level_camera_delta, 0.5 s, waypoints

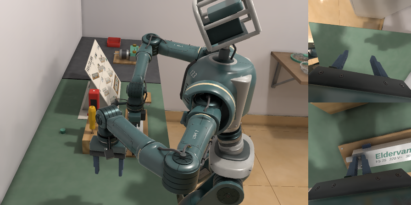R -26 791 1137, 0 100 0, -5 0 100, 13. L -93 722 819, 1 100 0, -100 1 8, 66. Base. Camera 862, 4 49 87, 100 -8 0

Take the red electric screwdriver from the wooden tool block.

R496473502500500500544 L500500500 B500500500
